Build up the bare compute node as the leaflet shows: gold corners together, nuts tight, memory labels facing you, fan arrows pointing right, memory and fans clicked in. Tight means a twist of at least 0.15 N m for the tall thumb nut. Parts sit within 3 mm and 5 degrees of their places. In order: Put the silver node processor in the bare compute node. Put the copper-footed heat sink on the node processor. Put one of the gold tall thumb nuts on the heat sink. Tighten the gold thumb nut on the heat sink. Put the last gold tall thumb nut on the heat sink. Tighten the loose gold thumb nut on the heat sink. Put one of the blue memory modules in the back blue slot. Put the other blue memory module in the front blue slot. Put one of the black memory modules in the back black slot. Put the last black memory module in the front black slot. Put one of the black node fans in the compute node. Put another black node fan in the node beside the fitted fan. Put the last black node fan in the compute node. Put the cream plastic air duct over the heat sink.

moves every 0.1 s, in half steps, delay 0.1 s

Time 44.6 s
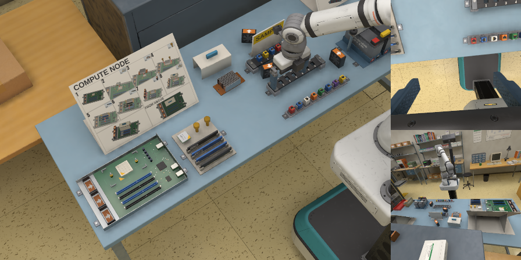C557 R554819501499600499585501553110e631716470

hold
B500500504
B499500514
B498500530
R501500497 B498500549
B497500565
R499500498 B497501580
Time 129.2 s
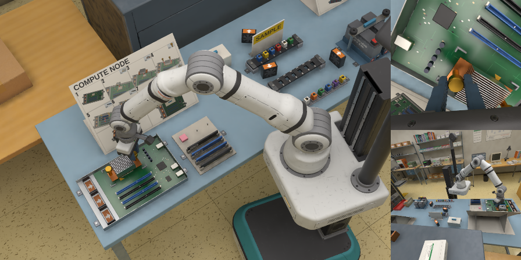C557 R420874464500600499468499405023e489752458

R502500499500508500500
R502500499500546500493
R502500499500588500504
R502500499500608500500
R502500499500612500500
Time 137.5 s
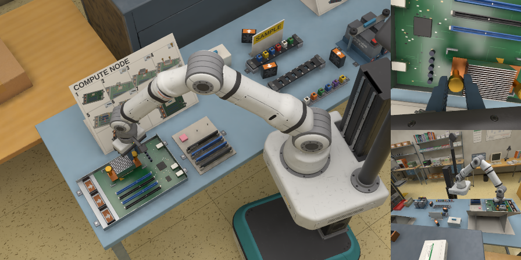C557 R420874464499600499418499443023e489752458

R502500499500612500500
R502500499500612500500
R502500499500612500500
R503500501500612500500
R503500501500614500500
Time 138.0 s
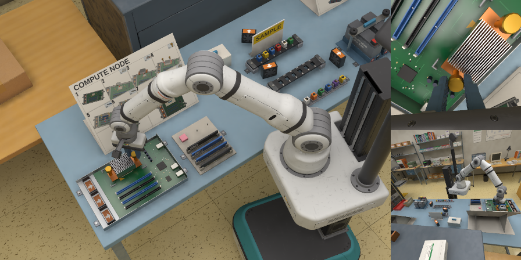C557 R420874464499600499409500542023e489752458

R503500501500614500500
R503500501500612500500
R504500500500612500500
R503500498500612500500
R503500498500612500500
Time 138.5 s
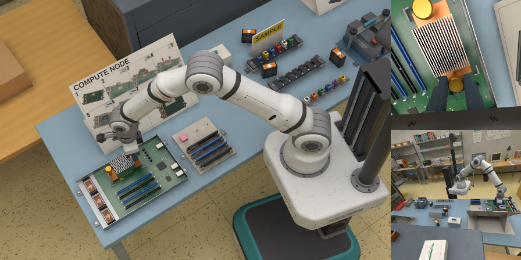C557 R420874464499600500491500600023e489753458

R503500498500612500500
R503500498500612500500
R503500498500612500500
R503500498500614500500
R503500498498614501500
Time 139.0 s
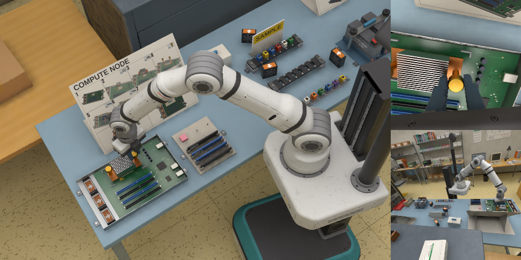C557 R420874464500600500581500558023e489753458

R503500498498612501500
R502500496498612501500
R502500496500612500500
R502500496500612500500
R501500497498612501500
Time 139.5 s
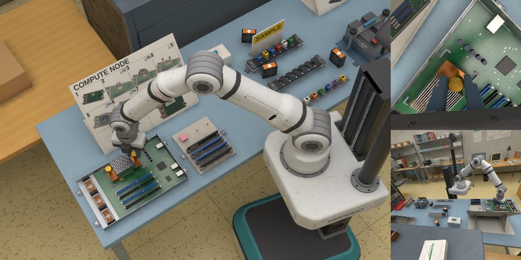C557 R420874464500600500591500459023e489753458

R501500497498612501500
R501500497500612500500
R501500497500606500500
R501500497500566500500
R501500497500524500500
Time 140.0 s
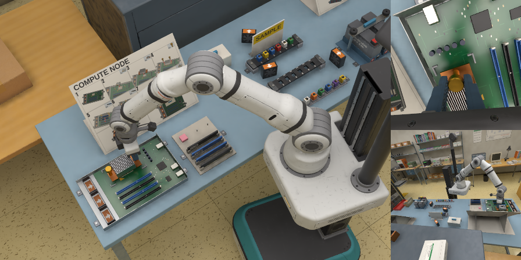C557 R420874464500600499523499403023e489753458

hold
hold
R501500497500500500510
R501500497500500500506
hold
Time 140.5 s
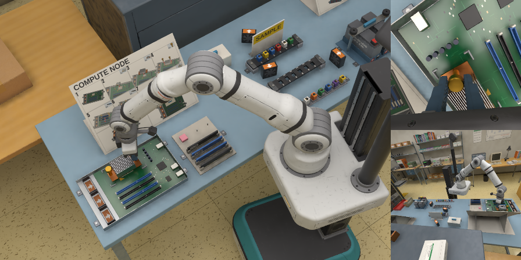C557 R420874464500600499512499401029e489753458

hold
R501500502500492500500
R501498502500456500500
R500498500500418500500
R500500500500398500500
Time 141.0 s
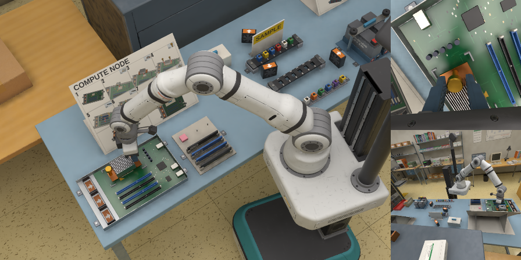C557 R421874464500600499533500406029e489752458

R500500500500396500500
R500500500500396500500
R500500500500396500500
R500500500500394500500
R500500500499394498500
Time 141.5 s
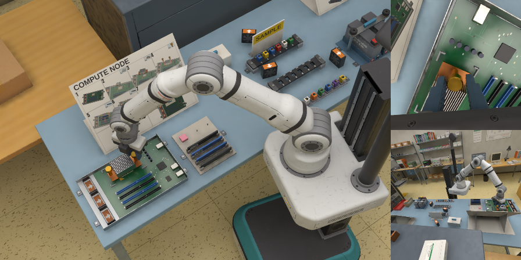C557 R420874464499600500596500474029e489753458

R501498502499396498500
R501498502500396500500
R500500500500396500500
R499500498500396500500
R500500500500394500500
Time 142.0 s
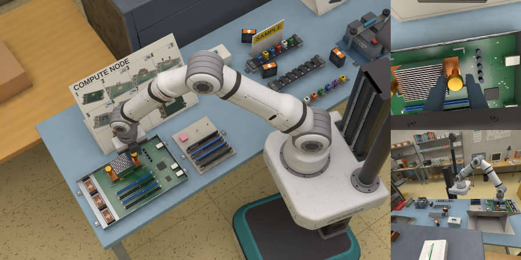C557 R420874464500600499576500565029e489753458

R500498500500394500500
R500500500500396500500
R500500500500402500488
R500500500500438500500
R503498501500478500500
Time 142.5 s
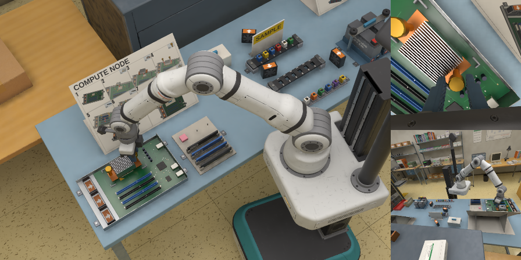C557 R420874464500600499494501600027e489753458

hold
R502500499500508500500
R502500499500546500493
R502500499500586500504
R502500499500606500500
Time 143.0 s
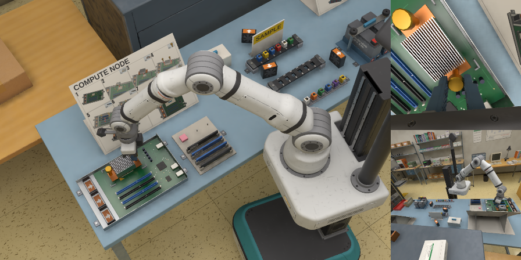C557 R420874464500600499513501599023e489753458

R502500499500610500500
R502500499500610500500
R502500499500608500500
R502500499500608500500
R502500499500610500500
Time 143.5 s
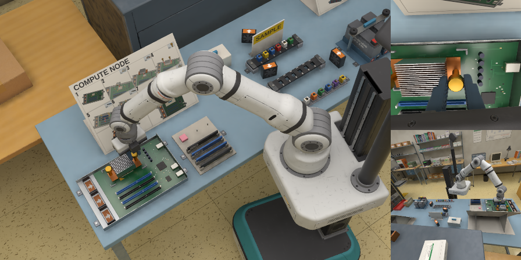C557 R420874464500600499591500542023e489753458

R502500499500610500500
R502500499500608500500
R502500499500608500500
R502500499500610500500
R502500499500610500500
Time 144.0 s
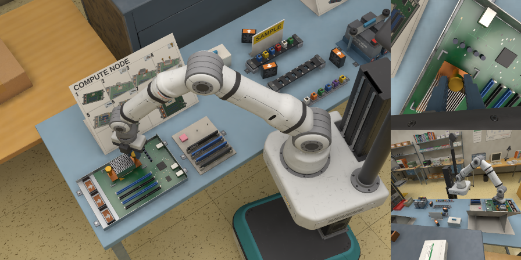C557 R420874464500600499584500446023e489753458

R502500499500608500500
R504500500500588500500
R504500500500566500500
R503500498500544500500
R502500499499528498500
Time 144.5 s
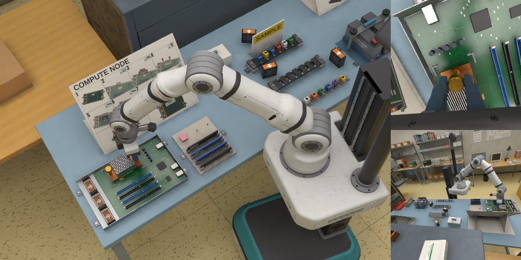C557 R420874464499600500522500402024e489753458

R502500499499516498500
hold
hold
R502498499500502500510
R502498499500500500506
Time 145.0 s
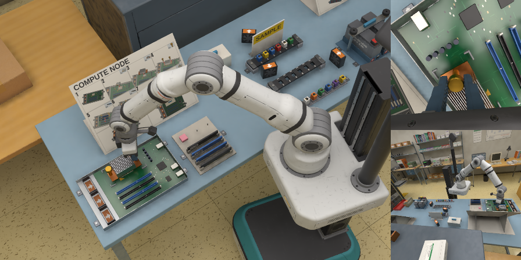C557 R420874464500600499513499401023e489753458

R502498499500500500500
hold
R500496500
R500480500
R506460501500500500490
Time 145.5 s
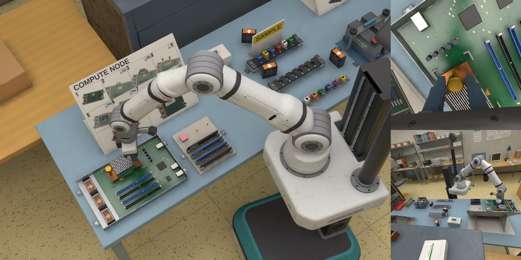C557 R420873464500600499513499401029e490752458

R533456508500494500500
R566460511500486500500
R596482518500480500500
R615500522500476500500
R626510525500474500500
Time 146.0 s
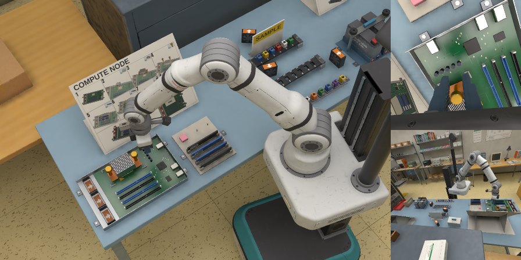C557 R439866468499600500526500403019e503739460

R628512524499474498500
R628512524499474498500
R625512523502474499500
R620514522502474499500
R609516519499478498500
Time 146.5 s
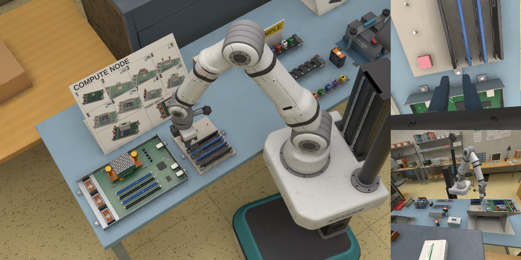C557 R470869473499600500546500411019e515730463

R575524514499486498500
R539528509502492499500
R513520501
hold
hold
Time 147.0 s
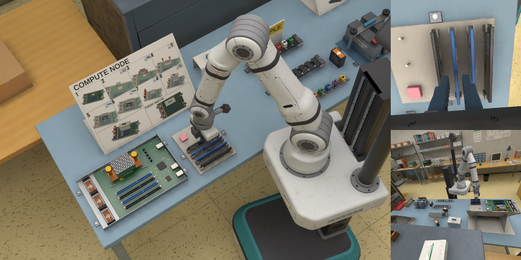C557 R484874476500600500555500416019e518729466

R501500502
R500504500
R500518500
R500532500497498499500
R500538500
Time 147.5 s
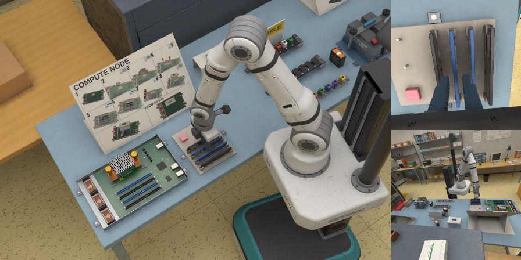C557 R484878476500600500555500417019e514732467

R500536500500500500500
R500522500
hold
hold
R502498499500500500481
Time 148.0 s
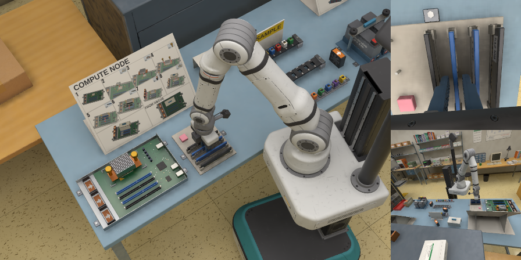C557 R484883476500600500555500417019e510735469

hold
hold
R500500500
hold
hold
hold
